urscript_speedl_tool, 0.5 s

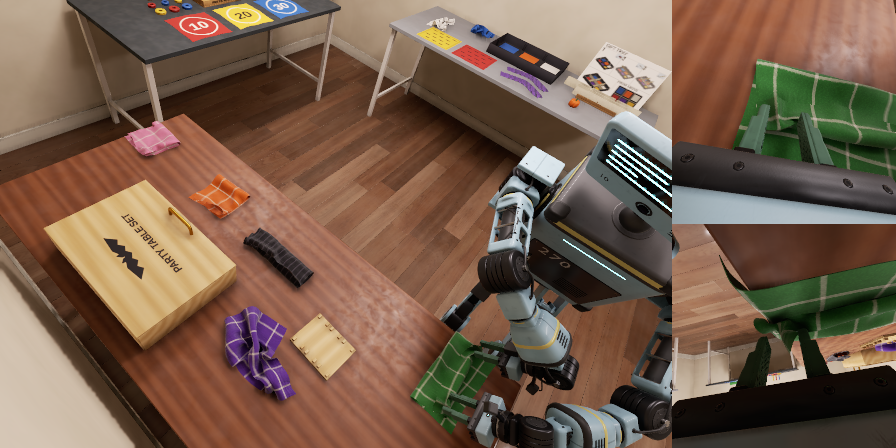R 628 973 386, -56 69 47, -65 -1 -76, 34. L 498 974 231, -56 69 46, 64 0 77, 34. Base. Camera 1005, 15 76 63, 98 -19 0

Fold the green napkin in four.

speedl(in_tool([0.000, -0.001, -0.006, 0.00, 0.02, 0.00]), a=5) # right
rq_move(176) # right
speedl(in_tool([0.003, -0.002, -0.006, 0.01, -0.03, 0.01]), a=5) # left
rq_move(176) # left
set_base([0.000, 0.000, 0.000])
